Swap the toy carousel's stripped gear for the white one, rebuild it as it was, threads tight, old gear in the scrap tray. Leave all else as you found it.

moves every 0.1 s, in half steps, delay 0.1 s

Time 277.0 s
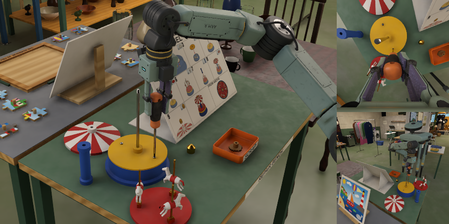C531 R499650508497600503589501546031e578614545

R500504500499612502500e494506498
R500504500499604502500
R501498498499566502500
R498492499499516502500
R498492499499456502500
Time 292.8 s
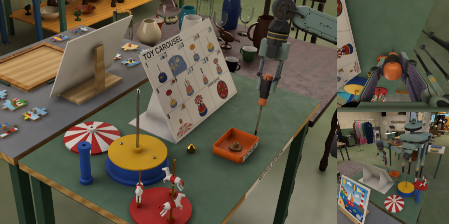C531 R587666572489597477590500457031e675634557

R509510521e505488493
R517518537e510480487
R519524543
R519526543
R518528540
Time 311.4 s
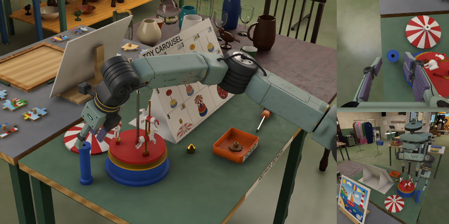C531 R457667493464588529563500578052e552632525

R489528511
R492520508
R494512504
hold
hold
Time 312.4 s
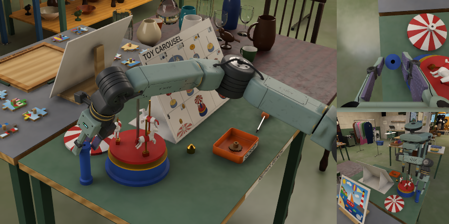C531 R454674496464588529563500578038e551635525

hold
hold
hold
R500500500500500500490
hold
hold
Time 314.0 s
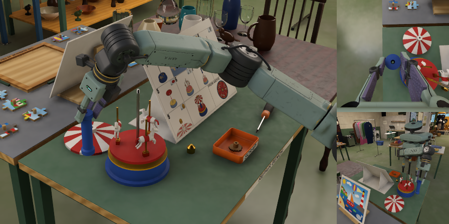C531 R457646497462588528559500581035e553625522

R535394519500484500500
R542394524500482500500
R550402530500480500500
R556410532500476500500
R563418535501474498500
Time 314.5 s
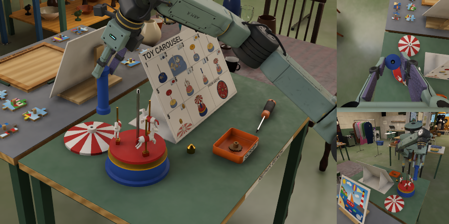C531 R468618503457588520544500590035e562612525

R569430538501474498500
R568456540500476500500
R559484536500480500500e542510555
R543506527501486498500
R529520519499494497500
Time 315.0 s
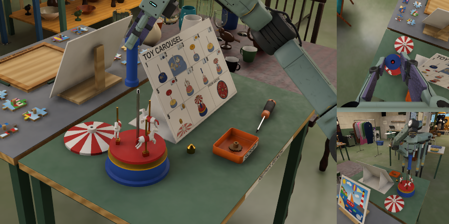C531 R486605513453588511523500597035e576607537

R515516511
hold
hold
hold
hold
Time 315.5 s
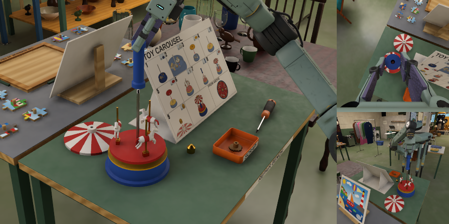C531 R489607515454588510522500598035e579610542

R500504500
R500508500
R500510500
R500510500
R500512500
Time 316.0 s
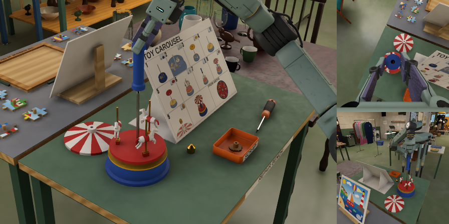C531 R489609515454588510522500598035e579610543

R500512500
R500512500
R500510500
R500508500
hold
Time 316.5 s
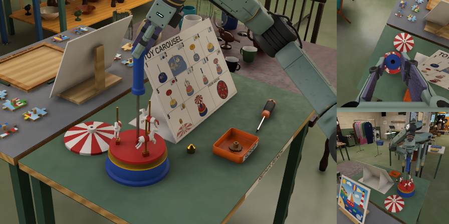C531 R489612515454588510522500598035e579612545

hold
R500518500
R500538500
R500552500
R500560500
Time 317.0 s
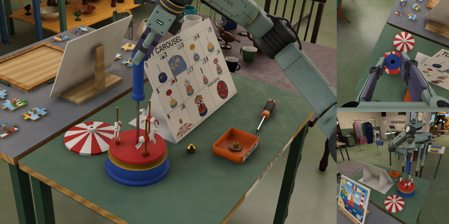C531 R489618515454588510522500598035e580614547

R500574500
R500584500e504552532
R499588502
R500588500
R502574501
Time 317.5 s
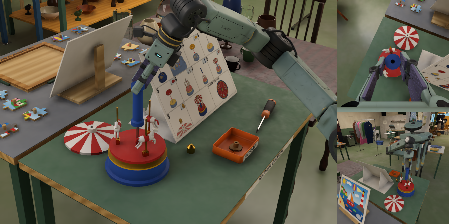C531 R488640515454588510522500598035e582626555

R500562500
R500544500
R500530500
R501522498
R500516500
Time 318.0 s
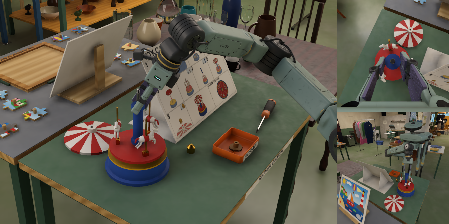C531 R489653515454588510522500598035e583634559

hold
hold
hold
R500500500500500500517
hold
hold
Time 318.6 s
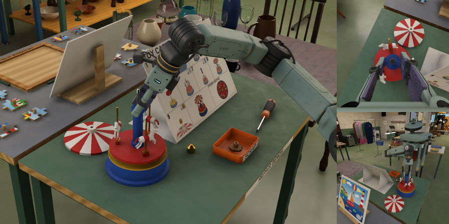C531 R489655515454588510522500598037e583635559

hold
hold
hold
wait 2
R510484498
R517468496500500500492
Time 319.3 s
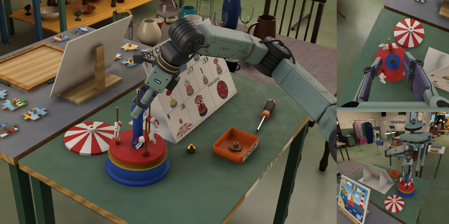C531 R489655515454588510522500598052e583635559

R512468497
R500474500
R475480507500500496500
R451480514499502493500
R427486524498502490500e444490457
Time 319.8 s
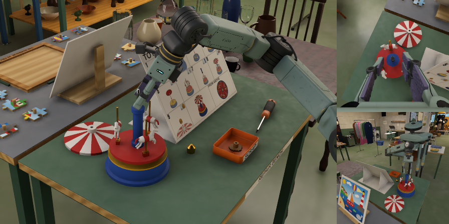C531 R489648515455589510522500598044e583631557

R413496537497504488500e434494446
R415518551497506486500e439500448
R423536559498508488500e446508453
R438556565498508490500
R452574569498508490500
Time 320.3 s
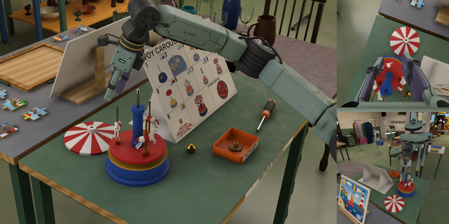C531 R466651528468594508527500596044e564631542

R461586566499508493500
R468590560500508496500
R471590553502506496500
R471584542501504498500
R477566525500502500500
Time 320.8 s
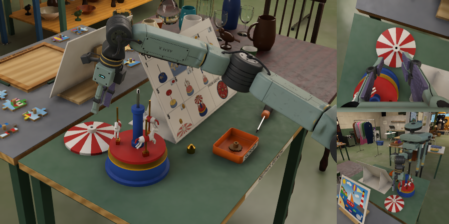C531 R457672543475597508532500595044e559639539

R483550515
R491524505
hold
R499500502
hold
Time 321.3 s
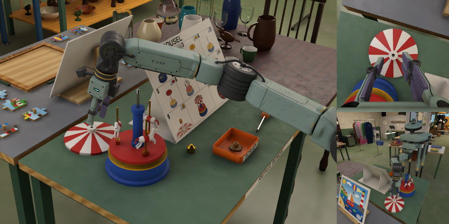C531 R454682546476597509533500594044e556644537

hold
R496516500500502500500
R492532503
R490538504
R491534505501500498500
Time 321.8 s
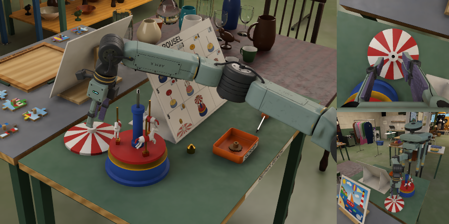C531 R453686547476597509534500594044e556646537

R495528502
R496520500
R496512500
hold
R500500500
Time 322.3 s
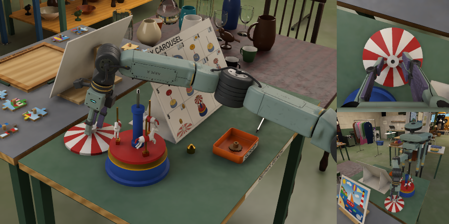C531 R451693548477597509534499594044e554649535

R502500501499500502476
hold
R500500500
hold
hold
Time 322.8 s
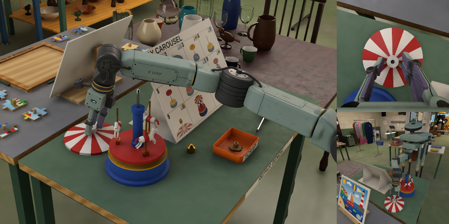C531 R451693548476597509534500594044e555649536

hold
hold
hold
hold
hold
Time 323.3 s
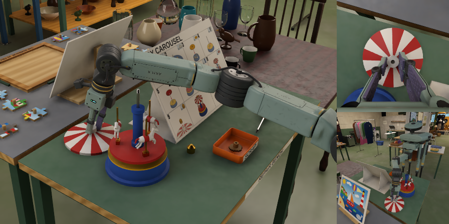C531 R451693548476597509534500594027e555649536

hold
hold
R500500500500500500490
hold
hold
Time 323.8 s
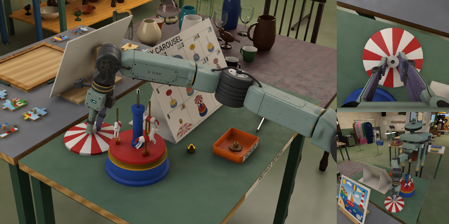C531 R451693548476597509534500594027e555649536

hold
hold
R500480500
R500458500
R504434500
R510418502
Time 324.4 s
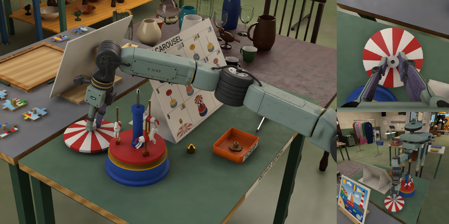C531 R451689548476597509534500594027e554647535

R516402503
R522392500
R525388493501498498500
R529386488
R534388482500498500500
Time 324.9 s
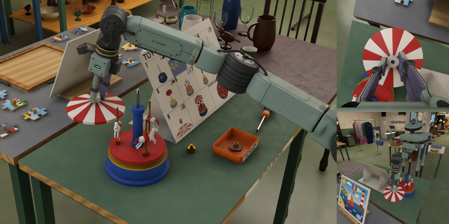C531 R455662548476597509533500594027e555633530

R536392476500496500500
R539396469
R542402457500496500500
R548412448500496500500
R555420441500494500500
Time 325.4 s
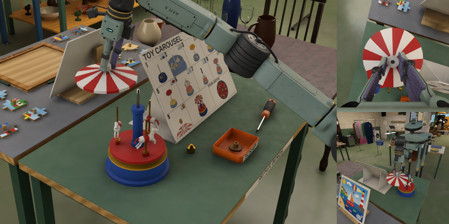C531 R466633540475597508531500595027e559618526

R558444433501494498500e531480528
R560470430499494497500
R558502435498492499500
R558522440498492499500
R545532456
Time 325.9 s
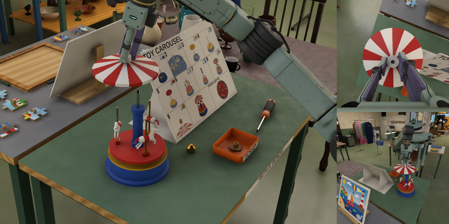C531 R481621522474596508525499597027e569613535

R530530471497496497500
R514518488
R503508497
hold
hold
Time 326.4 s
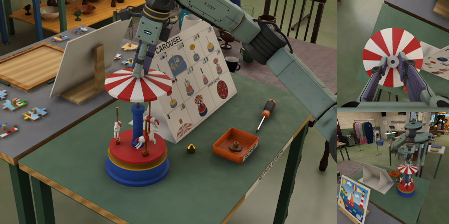C531 R488626515475597506522500598027e572617542

hold
R500504500
R498508499
R498508499
R500508500
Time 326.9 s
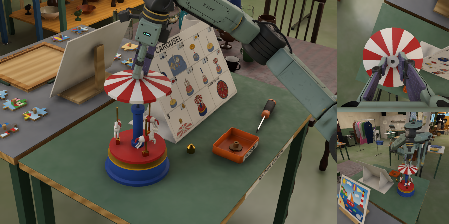C531 R488627515476597506522500598027e572617542

R500508500
R500508500
R500508500
R500508500
R500508500
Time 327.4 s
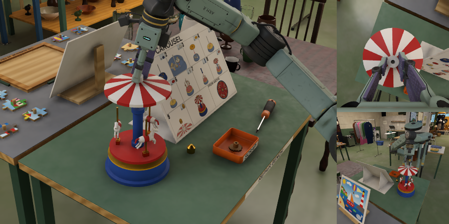C531 R488630515475597506522500598027e572619543

R500508500
hold
hold
hold
R500516500
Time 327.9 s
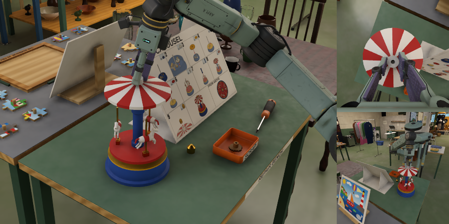C531 R488631515476597506522500598027e573619544

R500532500
R500532500
R500520500
R500512500
R500510500
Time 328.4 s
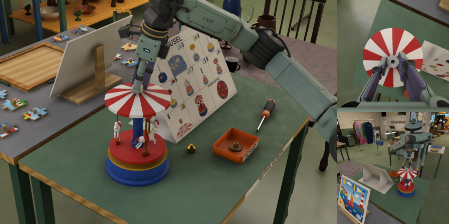C531 R488638515476597506522500598027e573623546

R500516500
R500520500
R500518500e499520508
R500514500e498516506
R500508500
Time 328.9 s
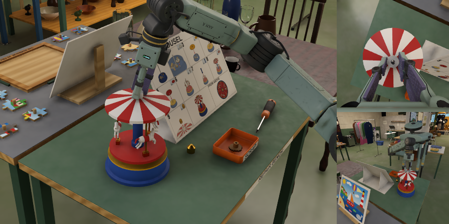C531 R488642515475597506522500598027e573626548

hold
hold
R500502500500500500517
hold
hold
hold
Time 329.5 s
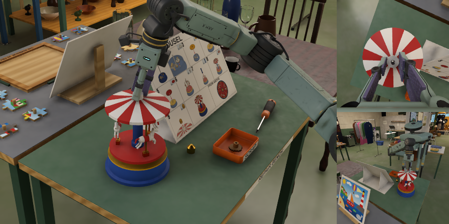C531 R488643515475597505522500598031e573627549

hold
hold
hold
hold
R505480498
R510462498500500500497
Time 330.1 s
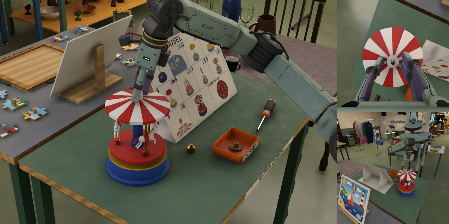C531 R488643515476597506522500598044e573627549

R516462498
R523478503500502500500
R545486512501506498500
R568492518500508496500e554486531
R591508525498512495500e579484544
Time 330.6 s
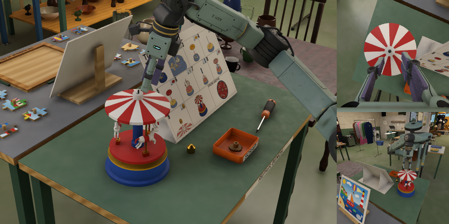C531 R496635516476597506525500597041e577623549

R602528530499518493500
R594552533497522492500e583514550
R582574532495524491500e586510543
R562592533494526489500
R543604531495526487500
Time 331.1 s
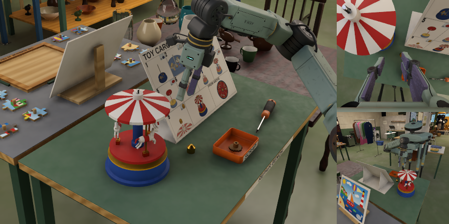C531 R520648524483598508542500591041e600623562

R526612531493524486500
R517614531489522485500
R514606530489516485500e521526513
R511598526490512487500e516518509
R508576516495506491500
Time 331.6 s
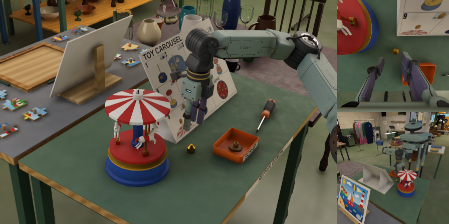C531 R527678533497600502559500580041e608633569

R506556507
R504530502
R500508500
hold
hold
R500518500498500499500
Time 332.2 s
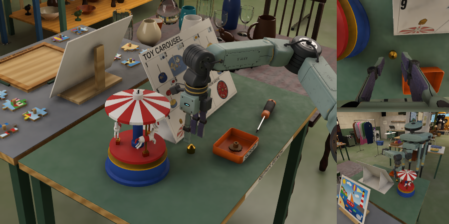C531 R528689534500600500561500579041e610638570

R500536500
R499544502
R500540500
R500532500
R500524500
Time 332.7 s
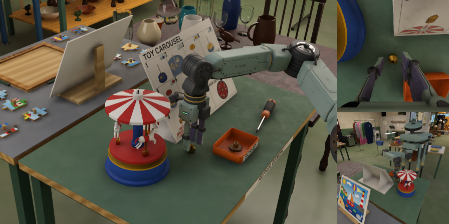C531 R527697534500600500561500579041e610642571

R500512500
hold
hold
R500500500500500500479
hold
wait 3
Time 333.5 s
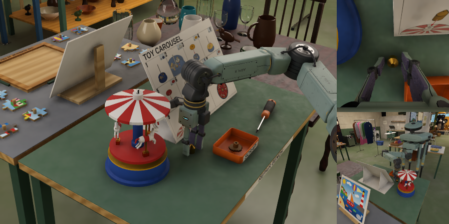C531 R528700534500600500561500579041e610643571

hold
hold
hold
hold
R500500500500500500493
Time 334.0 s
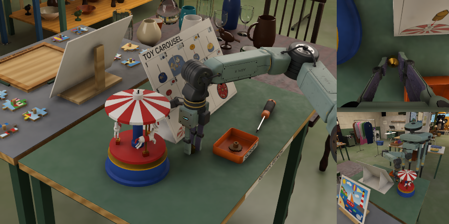C531 R528700534500600500561500579025e610643571

R500500500500500500504
hold
hold
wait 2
R500480500
R500456500500498500500
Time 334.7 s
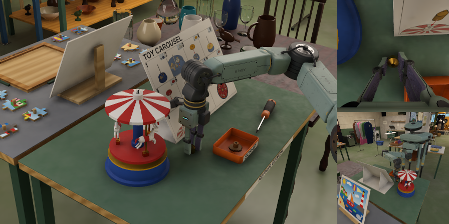C531 R528700534500600500561500579024e610643571

R499438502500488500500
R499428502500474500500
R497420503500450500500
R494416504501430498500
R492422503501420498500e491458485
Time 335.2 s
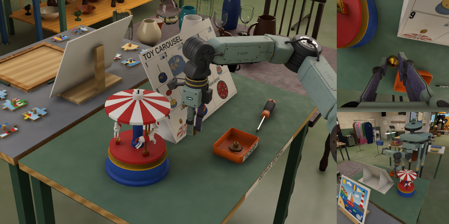C531 R527681535500600500536500593024e609636570

R493430501500418500500e489460485
R491436501500418500500e482484490
R489438500500418500500e481478488
R486440498501418498500e482464481
R483438493500418500500e475472481
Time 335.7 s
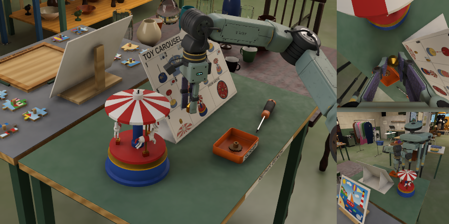C531 R524662535501600500461500592024e606629566

R481438490500420500500
R475436487500416500500
R469436480500418500500e461464468
R463436474500418500500e455458462
R459444470502420501500
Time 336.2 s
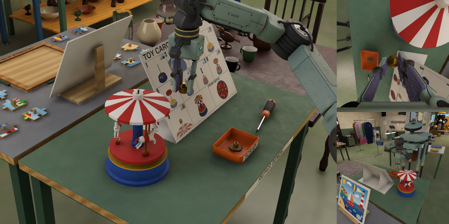C531 R518645531501600500407501538024e596621560

R457456469502418501500e447482460
R460468472500418500500e460478461
R461474475500420500500e465478464
R461480479499418502500e468482467
R462490482499416502500e469488470
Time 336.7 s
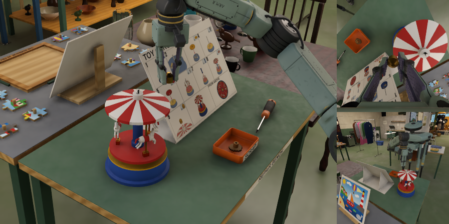C531 R506634524501600500407501462024e583615549

R462494482499416502500e469494470
R458496480501418503500e466496468
R452500480502422501500e462496462
R449504481500432500500
R450508479499450502500
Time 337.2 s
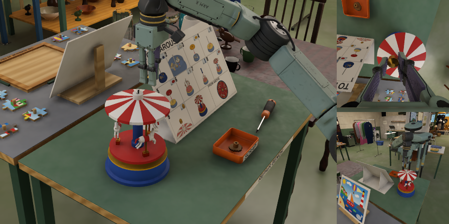C531 R495633519500600500459500409024e574613540

R458512480501472503500
R477508488502488501500
hold
hold
hold
